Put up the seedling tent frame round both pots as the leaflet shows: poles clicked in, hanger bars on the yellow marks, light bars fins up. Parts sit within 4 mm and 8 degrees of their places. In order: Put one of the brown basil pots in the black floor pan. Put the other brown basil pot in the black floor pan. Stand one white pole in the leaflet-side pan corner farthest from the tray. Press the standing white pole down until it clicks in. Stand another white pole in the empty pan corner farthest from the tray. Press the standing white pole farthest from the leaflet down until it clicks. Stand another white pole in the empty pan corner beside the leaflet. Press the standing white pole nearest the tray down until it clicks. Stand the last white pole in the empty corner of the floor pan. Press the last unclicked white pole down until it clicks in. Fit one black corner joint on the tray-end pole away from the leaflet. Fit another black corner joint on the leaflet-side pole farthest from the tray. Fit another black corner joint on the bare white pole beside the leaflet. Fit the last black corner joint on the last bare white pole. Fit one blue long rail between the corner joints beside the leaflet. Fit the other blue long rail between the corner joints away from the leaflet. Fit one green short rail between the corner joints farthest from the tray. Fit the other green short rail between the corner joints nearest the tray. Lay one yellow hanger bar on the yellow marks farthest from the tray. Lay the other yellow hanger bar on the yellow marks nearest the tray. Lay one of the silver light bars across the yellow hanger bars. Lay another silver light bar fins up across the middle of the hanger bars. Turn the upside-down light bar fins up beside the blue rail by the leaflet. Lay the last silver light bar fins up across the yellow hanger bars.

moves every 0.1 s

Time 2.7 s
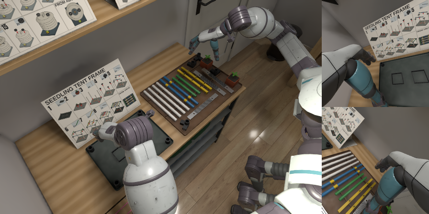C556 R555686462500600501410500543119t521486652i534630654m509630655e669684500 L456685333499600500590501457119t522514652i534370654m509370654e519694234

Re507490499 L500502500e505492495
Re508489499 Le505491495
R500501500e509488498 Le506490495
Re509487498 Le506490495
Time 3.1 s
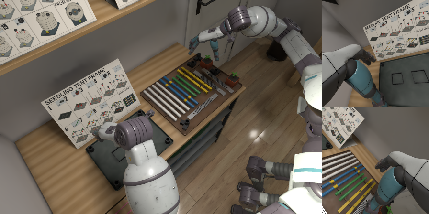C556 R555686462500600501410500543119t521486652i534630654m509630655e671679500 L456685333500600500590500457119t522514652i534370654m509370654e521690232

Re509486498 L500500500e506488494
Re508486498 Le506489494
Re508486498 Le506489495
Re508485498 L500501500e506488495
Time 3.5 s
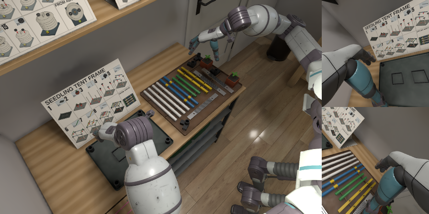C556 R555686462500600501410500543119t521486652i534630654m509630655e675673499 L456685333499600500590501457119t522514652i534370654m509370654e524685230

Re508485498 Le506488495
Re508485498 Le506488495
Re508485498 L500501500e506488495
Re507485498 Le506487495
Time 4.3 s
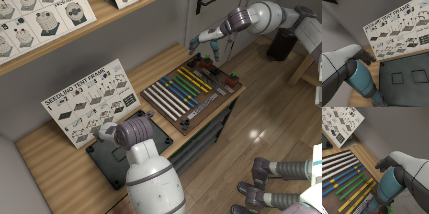C556 R555686462500600501410500543119t521486652i534630654m509630655e681661498 L456686333500600500590500457119t522514652i534370654m509370654e528674226

Re505485498 Le506486497
Re505484497 L501501500e507486497
Re506483497 Le507484497
R500500499e506482497 Le507483497
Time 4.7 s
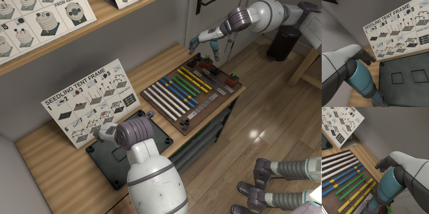C556 R555686462500600501410500543119t521486652i534630654m509630655e683654497 L456686333500600500590500457119t522514652i534370654m509370654e531668225

Re505482497 Le507483498
Re505482496 Le507483498
Re505482496 L500500500e508482499
R501500500e506480495 Le508481499
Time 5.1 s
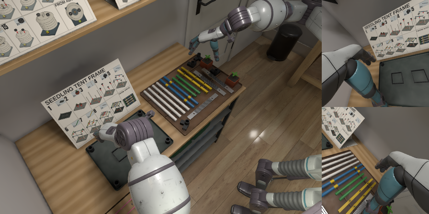C556 R555686462500600501410500543119t521486652i534630654m509630655e685647495 L456686333500600500590500457119t522514652i534370654m509370654e534661224

Re506480495 Le509480499
Re504484496 Le507484499
R500500500e503488496 L500499500e506487500
Re502491497 Le505491500
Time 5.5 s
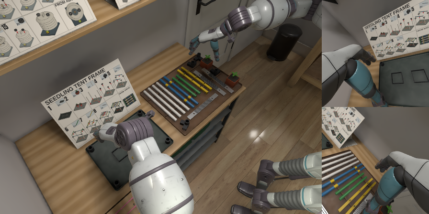C556 R556687462501600501410501543119t521486652i534630654m509630655e686640493 L456686333500600500590500457119t522514652i534370654m509370654e537654224

R499496500e502490497 Le504490500
Re502493498 L501499500e504493500
R500497500 Le503494500
L500497500
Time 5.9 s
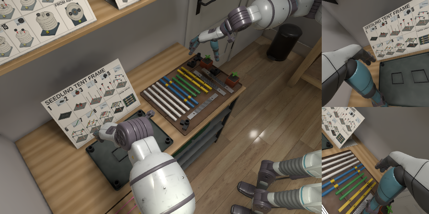C556 R555686462500600501410500543119t521486652i534630654m509630655e687637492 L456685333500600500590500457119t522514652i534370654m509370654e539651224

hold
L500499500
hold
hold
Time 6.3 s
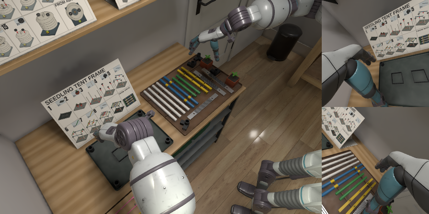C556 R555686462501600501410500543119t521486652i534630654m509630655e687636492 L456686333500600500590500457119t522514652i534370654m509370654e539651224

hold
hold
L505499502
L513499505
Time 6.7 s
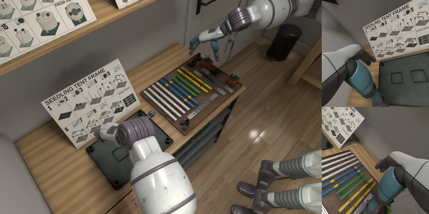C556 R555686462500600501410500543119t521486652i534630654m509630655e687636492 L458685334500600500590500457119t522514652i534370654m509370654e539651224

L525499509
L535498513
L544499515
L548499517e503502498
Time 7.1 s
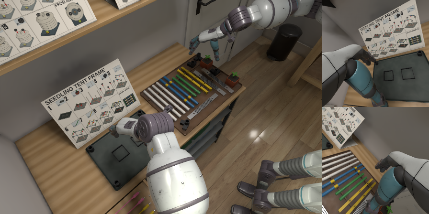C556 R555686462500600501410500543119t521486652i534630654m509630655e687636492 L473685339499600500590501457119t522514652i534370654m509370654e541652222

L546499517e502501500
L540499515
R500501500 L529501511
L518500507
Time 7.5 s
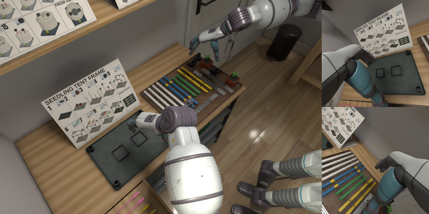C556 R555686462500600501410500543119t521486652i534630654m509630655e687636492 L488685345499600500590501457119t522514652i534370654m509370654e541653222

L508498503
hold
L500500500
hold
B501500501
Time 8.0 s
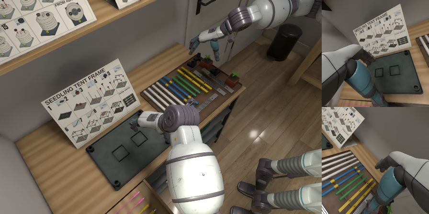C556 R555686462500600501410500543119t521486652i534630654m509630655e687636492 L490685345499600500590501457119t522514652i534370654m509370654e541654223

B505502509
B512506524
B521511541
B530516555
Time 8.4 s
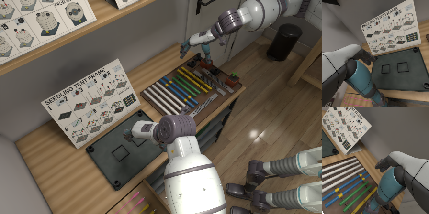C556 R539686452500600500406499535119t521486652i534630654m509630655e672636493 L483684330499600500594501465119t522514652i534370654m509370654e543654215

B535519564
B537520569
B537520569
B534518565
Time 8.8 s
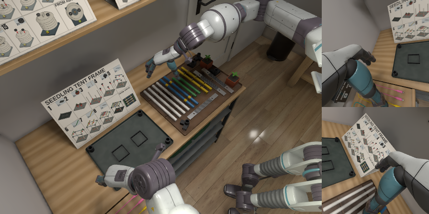C556 R501686425501600501402500518119t521486652i534630654m509630655e621636488 L467686295500600500598500482119t522514652i534370654m509370654e549654191

B528515555
B521511541
B513506524
hold
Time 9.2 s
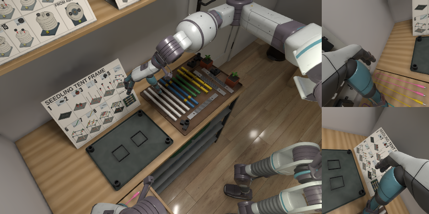C556 R478686401501600501400501506119t521486652i534630654m509630655e589636480 L461686269500600501600500495119t521514652i534370654m509370654e556654175

hold
hold
hold
hold
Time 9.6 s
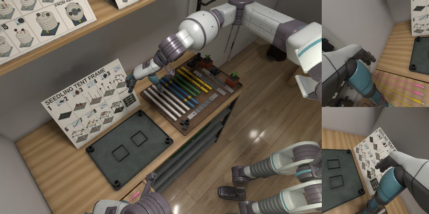C556 R480686403500600501400500506119t521486652i534630654m509630655e590636480 L463685270499600500600501494119t522514652i534370654m509370654e556654176

hold
hold
hold
hold
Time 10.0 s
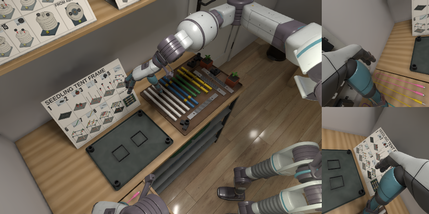C556 R479686402500600501400500506119t521486652i534630654m509630655e589636480 L462685269499600500600501495119t522514652i534370654m509370654e556654176

hold
R504501504t500501500i500499500m500499500 L499495500t500499500i500504501m500501500
R509502510t500504501i500495501m500496500 L499488502500501500500t500496501i500507501m500505500
R518504520t500507501i500492501m500492500 L499475504500505500500t500493501i500510501m500508500
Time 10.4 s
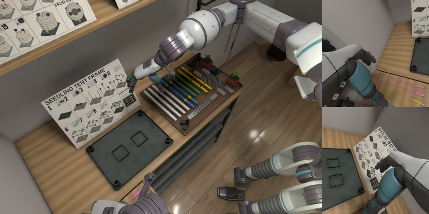C556 R481686405500600501400500506118t522489652i534627654m509628654e592635481 L462682270499600500600501493117t522511652i534376655m509373654e555653176

R527506529t500509501i500490501m500490500 L500464506500508500500t500491501i500510500m500510500
R533507536t500511501i500490500m500489500 L500454507500510500500t500489501i500510500m500511500
R536508539t500511500i500490500m500489500 L500451509500512500500t500489500i500511500m500511500
R536509540t500511500i500490500m500489500 L498450508500514500500t500489500i500511500m500511500e487478504
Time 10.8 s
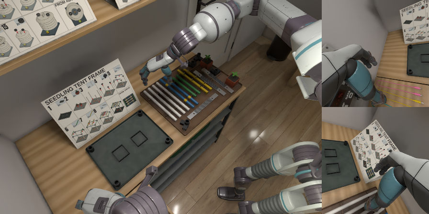C556 R495690420500600501400499506092t522502653i534614655m509614654e611628487 L462663273499600500597501477090t522498653i534389655m509386654e551647177

R536509539t500510500i500490500m500489500 L497451508500514499500t500489500i500511500m500511500
R535508539t500504500i500498500m500498500 L497454507500512499500t500489500i500511500m500511500
R536509540500501499500t500516500i499493500m500493499 L498460507500509500500t500489500i500511500m500511500
R536509540500504500500t500501500i500499500m500498500 L499471505500505500500t500490500i500511500m500511500
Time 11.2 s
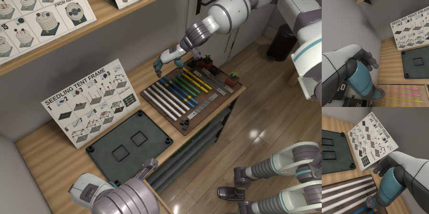C556 R510693437500600501400500507072t522514654i533606655m509606654e632615490 L461645276499600500592501462064t522485653i534403655m509399654e545639180

R536509540499507500500t500501500i500499500m500498500 L500482503500502500500t500490500i500511500m500512500
R536509539499510500500i501500500m500500501 L500492501t500491500i500506500m500512500
R536509539500513499500i500499500e537476494 Lt500491500i500506500m500505500
R536510539500514499500m500499500e536479493 Lt500492500m500504500
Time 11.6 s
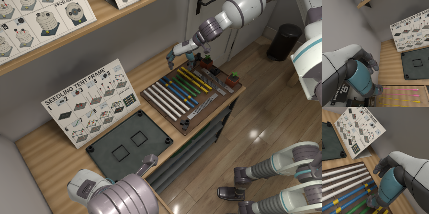C556 R526697453500600501402500522074t522511654i534605655m509605655e650602488 L461641276500600500592500461042t522475653i534412655m509411655e544637181

R535510539500514500500 L500500500t500497500m500502500
R536511540500514500500 Lt500501500m500501500
R535511539500513499500 Lt500495499i500503499m500504499
R535511539500513499500 Lt500498500i500500499m500501500
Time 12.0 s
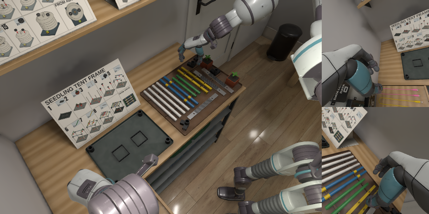C556 R541702470500600500409500541073t522511654i534605655m509605654e663594484 L461641277499600500592500461036t522471653i534415654m509414654e544637181

R535512539501514499500e525489491 Lt500495499i500502499m500502499
R535512539501514500500 Lt499500500i500498500m500499500
R535513538500514500500 Li500499501
R535514539500513500500
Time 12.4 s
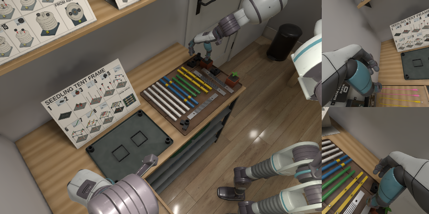C556 R556707486500600500419500559073t522511654i534605655m509605654e672589480 L461641277499600500592500461035t521469653i534414654m509414654e544637181

R535516539500513499500 Lt500501500
R535519537500513499500e515502494
R533522535501512500500
R526526528501508500500
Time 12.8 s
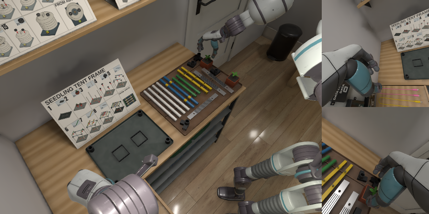C556 R570716502500600500430500572073t522511654i533605655m509605654e679589478 L461641277500600500592500461036t521470653i534414655m509414654e544637181

R518528520500505500500
R509525510
R503518503
R500508500
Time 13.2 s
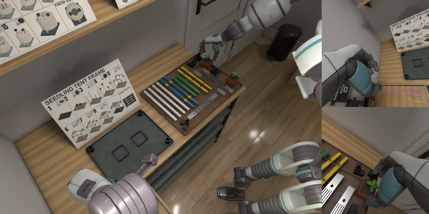C556 R573725505500600500432500574073t522511654i533605655m509605654e678593479 L461641277499600500592500461036t521470653i534414655m509414654e544637181

R500502500
hold
hold
R499506500
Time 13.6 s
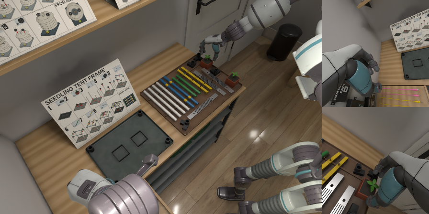C556 R573725505500600500432500574073t522511654i533605655m509605654e677594479 L461641276499600500592500461036t521470653i534414655m509414654e544637181

R498513499501499499500
R498522499
R498528498
R499525499500499500500
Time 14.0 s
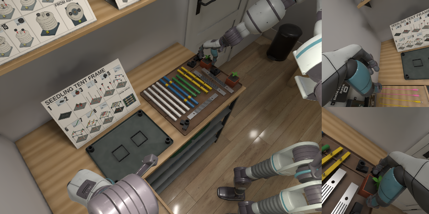C556 R572735505501600501432500573073t522511654i533605655m509605654e673599482 L461641277500600500592500461036t521470653i534414655m509414654e544637181

R499517500
R500508500
hold
hold
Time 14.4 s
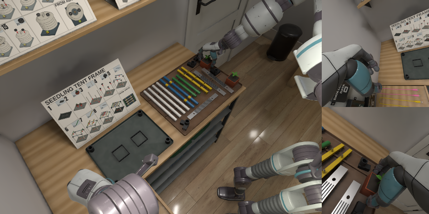C556 R573738505501600501431500573073t522511654i533605655m509605654e671601483 L461641277499600500592500461036t521470653i534414655m509414654e544637181

Rt500501500i500499500m500498500
Rt500504500i500495500m500495500
Rt500508500i500492500m500491500
Rt500510500i500490500m500490500
Rt500511500i500490500m500494500
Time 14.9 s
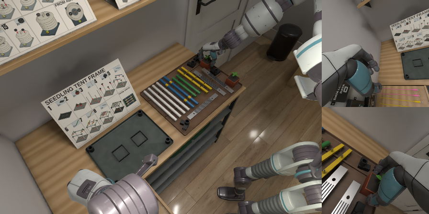C556 R572738505501600501431500573062t522516654i533599655m509598655e671601483 L461641277499600500592500461036t521470653i534414655m509414654e544637181

Ri500495500m500495500
Rt500500499i500499499m500499499
Rt500505499i500497499m500496499
Rt501510498i499495499m500495498
R500500500t501512499m500495499
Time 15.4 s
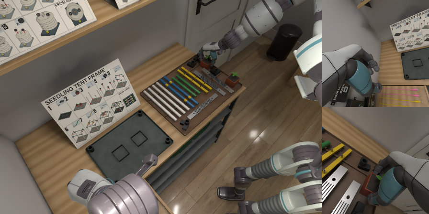C556 R572738505501600501431500573055t521519653i534595654m509595654e671601483 L461641277499600500592500461036t521470653i534414655m509414654e544637181

Rt501513499i499493500m500493499
hold
Ri500493499
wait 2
R500494500e506500498
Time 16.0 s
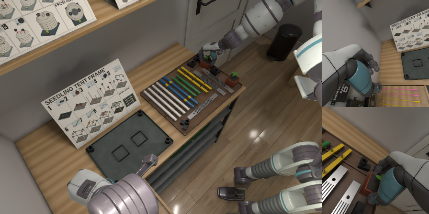C556 R572738505501600501431500573054t522519653i534594655m509594655e671601483 L461641277499600500592500461036t521470653i534414655m509414654e544637181

R500487500
R500480500
R501476499
R500473499
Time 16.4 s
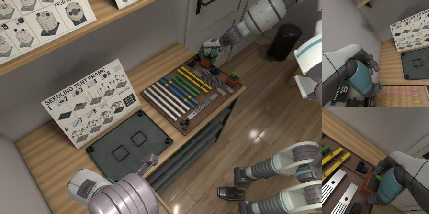C556 R573730505501600501431500573054t522519653i534594655m509594655e675598481 L461641277500600500592500461036t521470653i534414655m509414654e544637181

R498474498
R491476489500501500500
R482478479500502500500
R473482468500504500500e492507504
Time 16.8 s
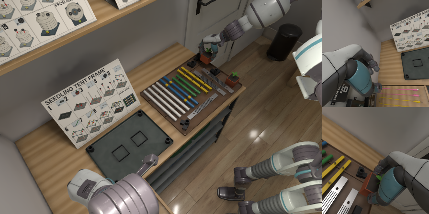C556 R569720501501600501432500574054t522519653i534594655m509594655e676593480 L461641277499600500592500461036t521470653i534414655m509414654e544637181

R468487461500507500500e483516509
R465492457500509500500e473521513
R464494457500512500500e464524515
R465497457500513499500e455528515
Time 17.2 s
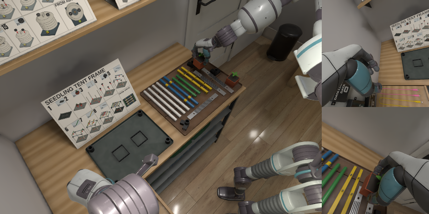C556 R555716483500600501443499582054t522519653i534594655m509594655e666601484 L461641277499600500592500461036t521470653i534414655m509414654e544637181

R464497457500514499500
R464497457500514500500
R465498456500514500500
R465499457500514499500
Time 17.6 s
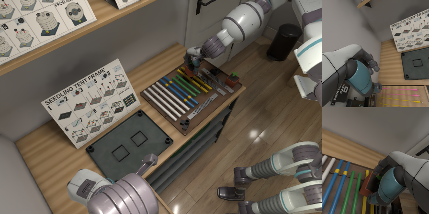C556 R540715465500600501461500592054t522519653i534594655m509594655e644613489 L461641277499600500592500461036t521470653i534414655m509414654e543637181

R464499457500514499500
R463500457500514499500
R463500457501514499500
R464501456501514499500e428526487
